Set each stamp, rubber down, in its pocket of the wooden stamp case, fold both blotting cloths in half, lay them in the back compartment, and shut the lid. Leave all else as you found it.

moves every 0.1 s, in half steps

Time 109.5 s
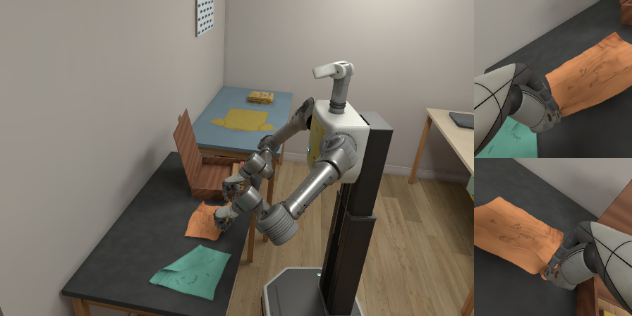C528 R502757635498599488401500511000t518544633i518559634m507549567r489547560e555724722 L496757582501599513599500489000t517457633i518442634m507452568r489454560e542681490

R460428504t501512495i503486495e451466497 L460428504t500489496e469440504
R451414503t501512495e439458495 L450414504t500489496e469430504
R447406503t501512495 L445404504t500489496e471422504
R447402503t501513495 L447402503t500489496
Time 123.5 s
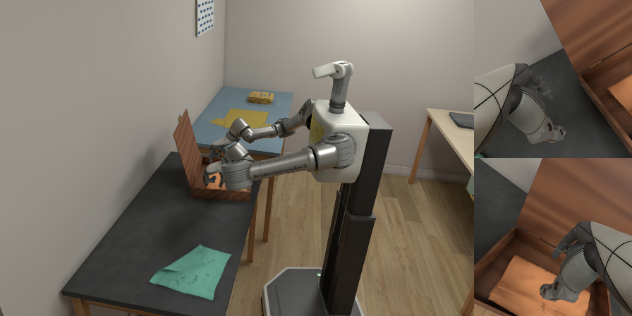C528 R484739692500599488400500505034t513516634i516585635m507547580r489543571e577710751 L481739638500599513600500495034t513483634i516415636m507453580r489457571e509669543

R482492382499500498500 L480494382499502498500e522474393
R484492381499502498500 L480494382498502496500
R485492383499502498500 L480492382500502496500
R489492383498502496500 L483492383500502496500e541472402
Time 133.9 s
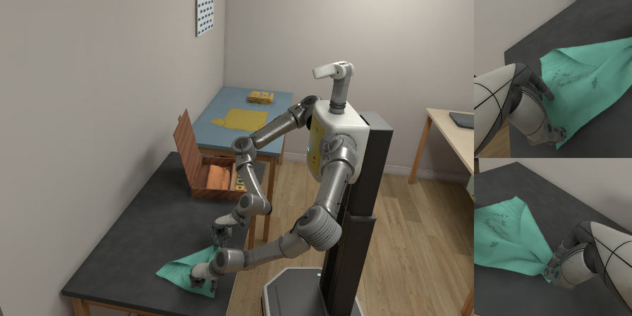C528 R494760556497599489404500527000t518544633i518559634m507548568r489547560e517691643 L481770508503599512595500470035t513485634i516414635m507453580r489457572e568666469

Rt501512495 L503508503
Rt501512496 L503506501
Rt501512496 L503504501
Rt501512496 L502504504
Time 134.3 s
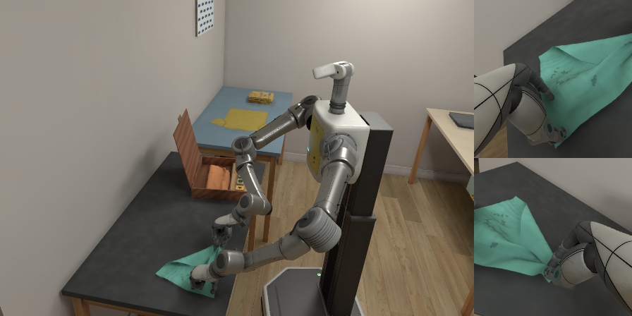C528 R494760556497599489404500527000t518544633i518559634m507548568r489547560e517691643 L481772508503599512595500470035t513484634i516415636m507453580r489457572e568668470

Rt501512495 L502502504
Rt501512495 L503502503
Rt501512495 L503504503
Rt501512495
Rt501512495 Lt500499501i500499500
Rt501512495
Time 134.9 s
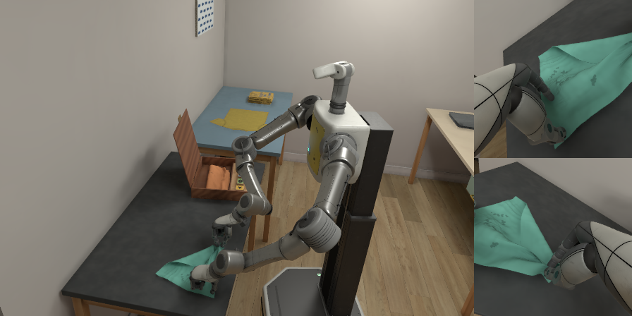C528 R494760556497599488404500527000t518544633i518559634m507548568r489547560e517691643 L481772508503599512595500470035t513485634i516415636m507453580r489457572e568669470

Rt501512495
Rt501512496
Rt501512496 L505504502t500498500i500502500
Rt501512496 L507504501i500503500
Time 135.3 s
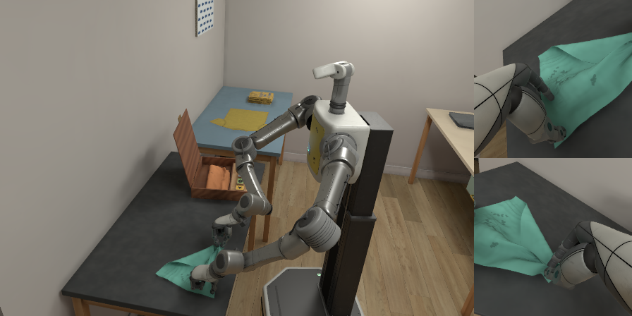C528 R494760556497599488404500527000t518545633i518559634m507548568r489547560e517691643 L481772508504599512595500470033t513483634i516415636m507453580r489457572e568668470

Rt501512495 L509504501t500492499i501510499m500500498r500500498
Rt501512495 L509504501t501485497i502517497m500500496r500500497
Rt501512495 L509504501t501483497i502519497r500500497
Rt501512495 L509502501t501482497i501514497m500500497r500500497
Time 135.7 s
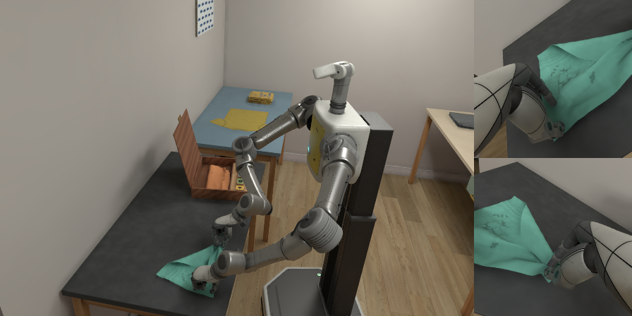C528 R495760556497599489404500527000t518544633i518559634m507548568r489547560e517691643 L482773507504599512595500470015t515473633i518432633m507453577r489457569e569668470

Rt501512495 L507502501t501485497i501509498m500500497r500500497
Rt501512495 L507500501t500488498i500507499m500500497r500500497
Rt501512495 L507498501t500491498i501506499m500500497r500500497
Rt501512496 L509498501t498510503i498489503m500500506r500500505
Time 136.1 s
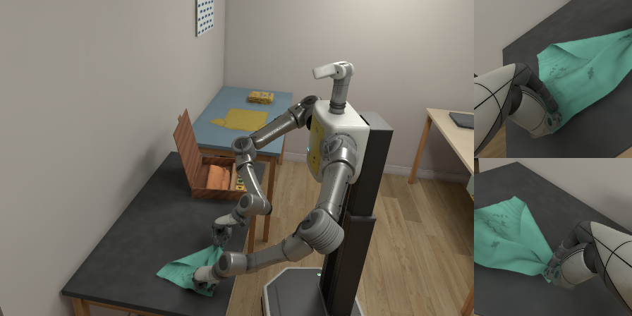C528 R494760556497599489404500527000t518544633i518559634m507548568r489547560e517691643 L483773507504599512595500470000t517461631i518440632m507453573r489456565e570669469

Rt501512496 L509498501t498509504i498491504
Rt501512496 L509498501t498508503i498492503
Rt501512495 L511500500t499498500i500503499m499500500r500500501
Rt501512495 L510502498t501489497i502512496m500500496r500500497
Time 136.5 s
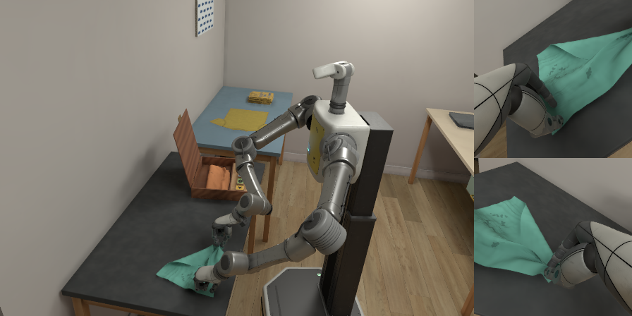C528 R494760557497599488404500527000t518545633i518559634m507548568r489547560e517691643 L485773507503599512595501470005t516464633i517433634m507453579r489457571e572669469

Rt501512495 L510502498t501486496i502516495
Rt501512495 L509500501t500488497m500500497r500500497
Rt501512495 L507498501t500493498m500500497r500500497
Rt501512495 L507498501t498510503i498489504m500500504r500500503
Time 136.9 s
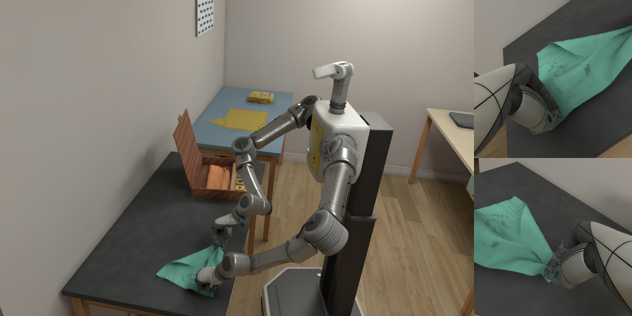C528 R494760556497599489404500527000t518544633i518559634m507548568r489547560e517691643 L486773506503599512595500470000t518456631i518443632m507453575r490457567e573669468

Rt501512495 L509498501t499507503i499492504m500500505r500500504
Rt501512495 L509498501t499505503i499495503
Rt501512496 L509500501i500499502
Rt501512496 L509500501t500499501i500502501
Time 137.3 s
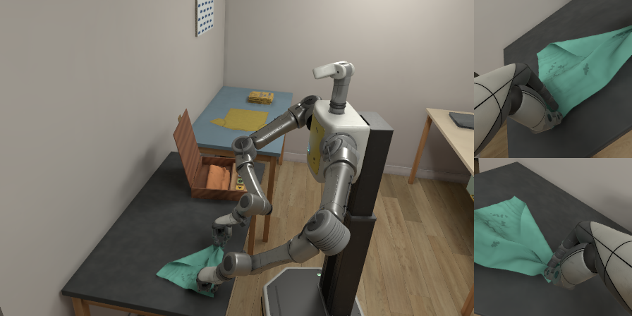C528 R494760556497599488404500527000t518544633i518559634m507548568r489547560e517691643 L487772506503599512595501470000t517460634i517437635m507453580r489457571e574669468

Rt501512496 Lt500498501i500503500
Rt501512495 L507500501t500497501i500506500
Rt501512495 L503492501t501496500i501507499
Rt501512495 L495476504t501495500i501508499
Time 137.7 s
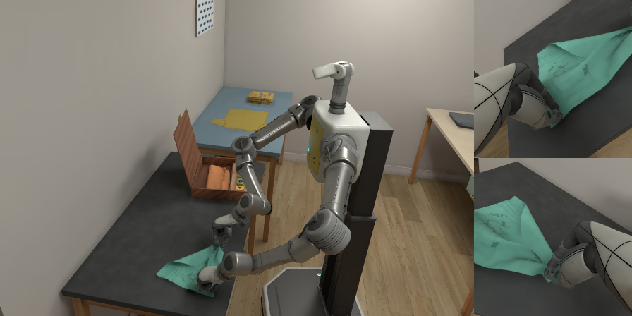C528 R494760556497599489404500527000t518545633i518559634m507548568r489547560e517691643 L487771506503599512595501470000t517457635i518442636m507453580r489457571e575668467

Rt501512495 L485462506t501495500i501507499
Rt501512495 L478454509t501495500
Rt501512495 L474454511t501494500i501504499
Rt501512495 L482470508t501495498
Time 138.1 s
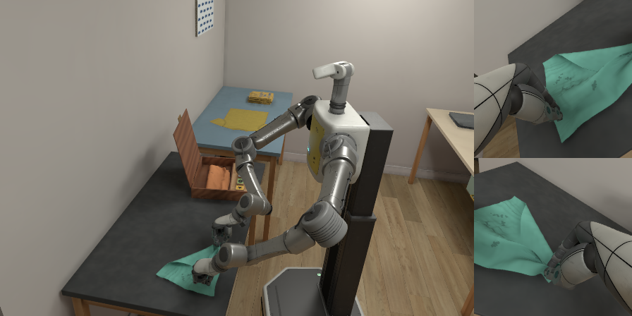C528 R494760556497599489404500527000t518544633i518559634m507548568r489547560e517691643 L482763507503599512595501470000t517456636i518444636m507453580r489457571e571661468

Rt501512495 L495488504t501497499i500501500
Rt501512496 L503498503
Rt501512496 Lt501492497i501508497m500500499r500500499
Rt501512496 Lt501495498i501504499m500500497r500500498
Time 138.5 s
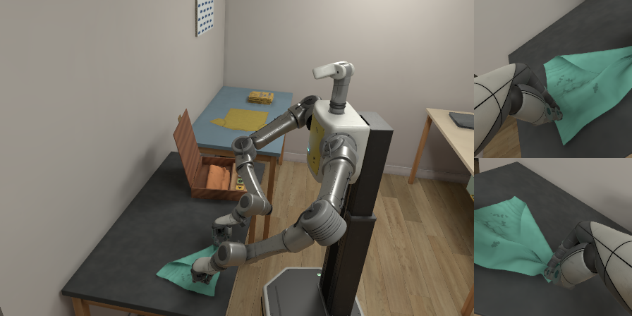C528 R494760556497599489404500527000t518545633i518559634m507548568r489547560e517691643 L482763507503599512595500470000t517456636i518444636m507453580r489457571e570660468

Rt501512495 Lt500497499i500502500m500500498
Rt501512495 L501498502t501498499i500499500m499500500r499500500
Rt501512495 Lt501496498i500502499m500500501r500500501
Rt501512495 Lt501496499
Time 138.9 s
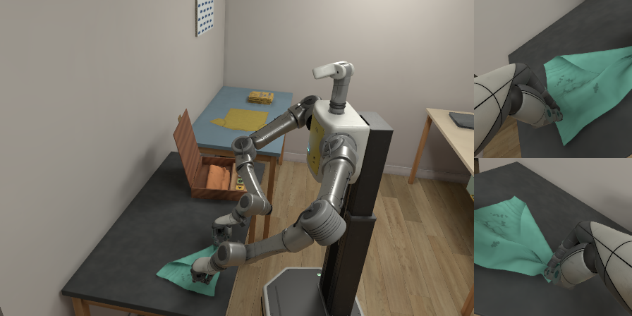C528 R494760556497599488404500527000t518545633i518559634m507548568r489547560e517691643 L482763507503599512595500470000t517458635i518446635m507453579r489457570e570660468

Rt501512495 Lt501497499i500499500m500500501
Rt501512495 Lm500500501r500500501
Rt501512495 L503498503m500500501
Rt501512495
Rt501512496
Rt501512496
Rt501512496 Lt501497499
Rt501512495 Li500498501
Rt501512495
Rt501512495 Lt501496499
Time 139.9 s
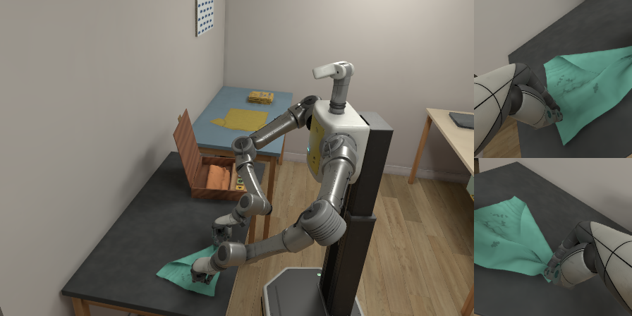C528 R494760556497599489404500527000t518545633i518559634m507548568r489547560e517691643 L482763507503599512595500470000t517458635i518444636m507453580r489457571e570660468

Rt501512495 Lt501493498i500504499m500500499r500500499
Rt501512495 Lm500500497r500500497
Rt501512495 L502502504t500501499i500497500m500500498r500500498
Rt501512495 L500510504t497517500i498478502m500500501r500500501
Rt501512495 L498514505t496526500i499473501
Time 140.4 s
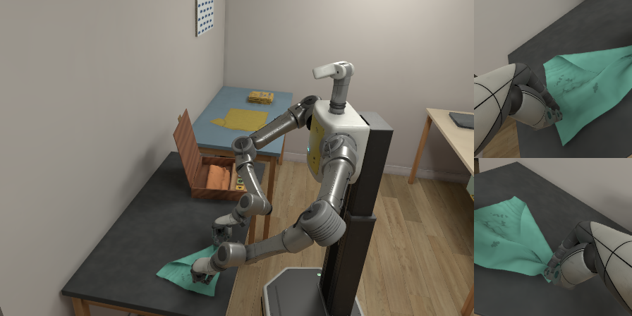C528 R494760556497599488404500527000t518544633i518559634m507548568r489547560e517691643 L482763507503599512595500470000t517457634i518443636m507453578r489457569e570661468

Rt501512496 L498514505t496527499i499472499m500500502
Rt501512496 L498512505499500498500t497517499i499484498m500500501
Rt501512496 L500512504
Rt501512495 L500512504
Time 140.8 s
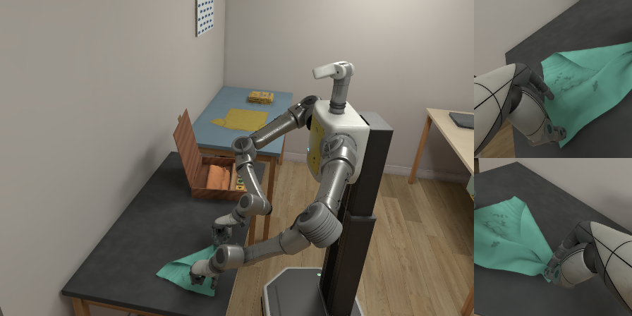C528 R494760556497599489404500527000t518545633i518559634m507548568r489547560e517691643 L481767508504599512595499470037t513486634i516412636m507453580r489457571e568663469

Rt501512495 L502512504
Rt501512495 L502508504t500499500i500501500
Rt501512495 L502506504t500499500
Rt501512495 L502508504
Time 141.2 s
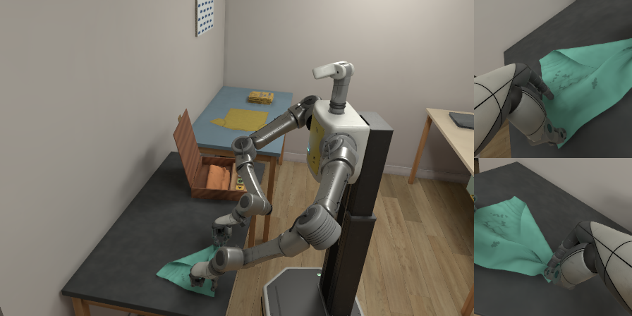C528 R494760556497599489404500527000t518545633i518559634m507548568r489547560e517691643 L481769508504599512595499470038t513486634i516412635m507453580r489457571e568666470

Rt501512495 L503508501
Rt501512495 L503508501
Rt501512495 L503506501
Rt501512496 L503504503
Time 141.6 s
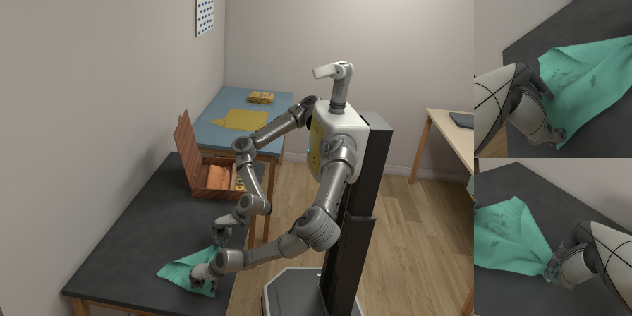C528 R494760556497599489404500527000t518544633i518559634m507548568r489547560e517691643 L481771508504599512595499470037t513486634i516413636m507453580r489457571e567667470

Rt501512496 L503502503
Rt501512496 L501502502
Rt501512495 L501502502
Rt501512495 Lt500501500
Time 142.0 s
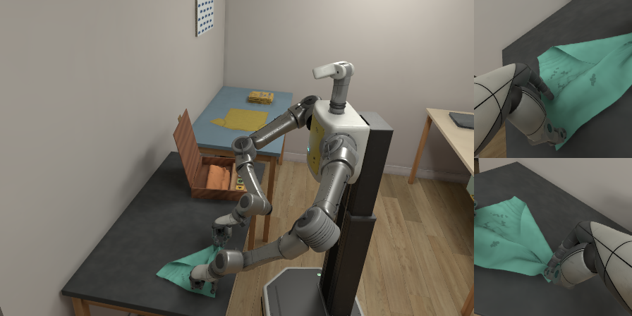C528 R494760556497599488404500527000t518545633i518560634m507548568r489547560e517691643 L480772508504599512595499470037t513486634i516413635m507453580r489457571e567668470

Rt501512495 L503502503t500497500i501505500m500500499r500500499
Rt501512495 Lt500492499i501510499m500500496r500500497
Rt501512495 Lt500492499
Rt501512495 Lt500493500m500500497r500500497
Rt501512495 Lt500496500m500500497r500500497
